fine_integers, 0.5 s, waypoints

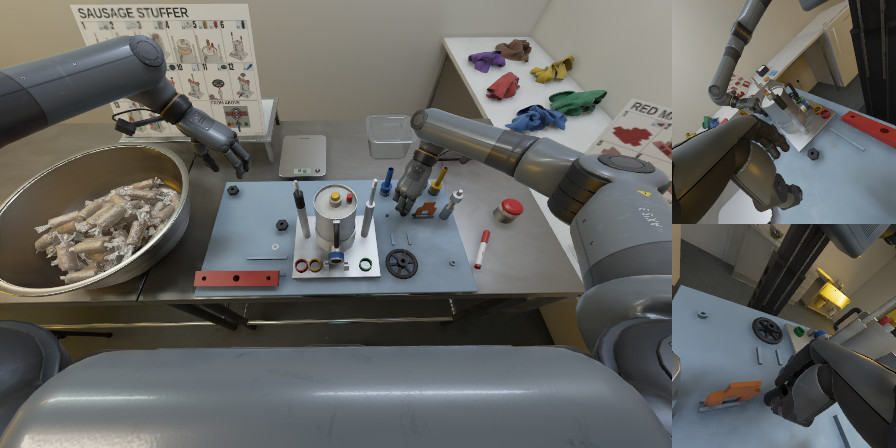R 543 -218 66, 0 0 -100, -80 60 0, 13, tips 17 30 123, 25 60 125, 6 59 124, -13 41 62. L 539 259 228, -1 1 -100, 20 98 1, 50, tips 17 -13 124, 27 -80 125, 6 -80 124, -13 -40 66. Base. Head 0 58. Camera 119 0 655, 52 0 -85, -1 -100 0
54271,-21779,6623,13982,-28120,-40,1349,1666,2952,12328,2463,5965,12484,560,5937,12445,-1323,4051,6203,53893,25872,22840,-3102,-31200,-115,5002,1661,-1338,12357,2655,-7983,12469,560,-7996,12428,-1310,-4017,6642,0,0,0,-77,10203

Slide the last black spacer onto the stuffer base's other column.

52787,-20032,16142,14026,-28074,107,47,1803,4448,11917,2368,5017,12193,560,5164,12148,-1326,4102,5813,48593,26163,18841,-8488,-30388,-1223,5037,1676,-1315,12352,2652,-7994,12467,560,-8052,12421,-1314,-3982,6640,-39,0,-2,-83,10196
